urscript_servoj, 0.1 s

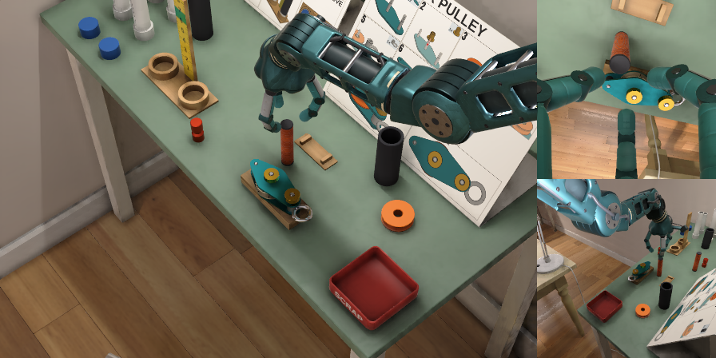R joints -4 35 52 -19 -51 -149, 626 9 151, -1 0 -100, -94 34 1, 44, tips 0 -31 152, 26 15 152, -26 15 152. Torso joints 820. Base. Camera -105 724 1316, 45 -41 -80, -70 -71 -3
servoj([-0.0691, 0.6051, 0.9053, -0.3371, -0.8913, -2.6000])
rq_move(178)
set_thumb([0.000, -0.031, 0.152])
set_index([0.026, 0.015, 0.152])
set_middle([-0.026, 0.015, 0.152])
set_torso([0.820])
set_base([0.000, 0.000, 0.0000])

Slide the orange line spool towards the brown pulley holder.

servoj([-0.0598, 0.6229, 0.8686, -0.3376, -0.8628, -2.6020])
set_thumb([0.000, -0.032, 0.152])
set_base([0.000, 0.000, 0.0005])
